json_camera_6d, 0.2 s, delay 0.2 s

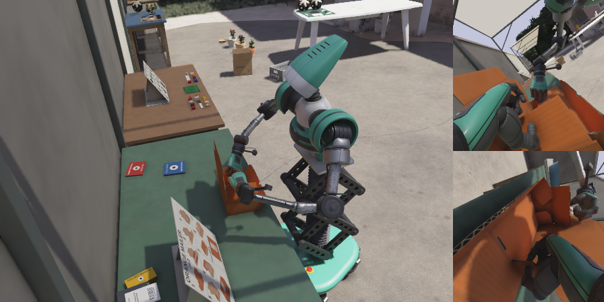R 10 151 1827, -52 79 33, 19 48 -85, 0, tips 16 34 107, 20 48 106, 6 45 63, -10 43 56, -22 42 50. L 61 159 1619, -6 40 91, 24 89 -38, 28, tips 16 -18 106, 16 -78 107, 6 -44 74, -10 -40 66, -21 -39 60. Base. Camera 1122, -8 -85 -53
{"right": {"position": [0.010, 0.151, 1.827], "rotation": [0.833, 0.380, 0.402, 0.193, 0.482, -0.855], "gripper": 0.000, "thumb": [0.016, 0.034, 0.107], "index": [0.020, 0.048, 0.106], "middle": [0.006, 0.045, 0.063], "ring": [-0.010, 0.043, 0.056], "little": [-0.022, 0.042, 0.050]}, "left": {"position": [0.061, 0.159, 1.619], "rotation": [0.968, -0.203, 0.148, 0.244, 0.894, -0.377], "gripper": 0.028, "thumb": [0.016, -0.018, 0.106], "index": [0.016, -0.078, 0.107], "middle": [0.006, -0.044, 0.074], "ring": [-0.010, -0.040, 0.066], "little": [-0.021, -0.039, 0.060]}, "base": [0.000, 0.000, 0.000]}

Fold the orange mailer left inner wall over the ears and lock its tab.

{"right": {"position": [0.012, 0.160, 1.832], "rotation": [0.838, 0.369, 0.402, 0.195, 0.486, -0.852], "gripper": 0.000, "thumb": [0.020, 0.050, 0.095], "index": [0.024, 0.030, 0.091], "middle": [0.006, 0.045, 0.063], "ring": [-0.010, 0.043, 0.056], "little": [-0.022, 0.042, 0.050]}, "left": {"position": [0.077, 0.213, 1.536], "rotation": [0.972, -0.198, 0.127, 0.222, 0.952, -0.211], "gripper": 0.030, "thumb": [0.016, -0.016, 0.106], "index": [0.016, -0.078, 0.107], "middle": [0.007, -0.043, 0.074], "ring": [-0.010, -0.040, 0.066], "little": [-0.021, -0.039, 0.060]}, "base": [0.000, 0.000, 0.000]}
